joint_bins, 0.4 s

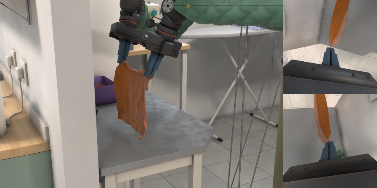R joints 37 17 -49 110 38 -90 -44, 714 89 256, 29 36 -88, 91 17 37, 2. L joints 52 65 -68 123 54 -70 -23, 678 301 256, 37 -11 -92, -92 -16 -35, 2. Torso joints 891. Base. Camera 1019 1442 560, -25 -92 -30, -96 27 -2

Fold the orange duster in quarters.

128 128 128 128 128 128 128 0 128 128 128 128 128 128 128 0 128 128 128 128
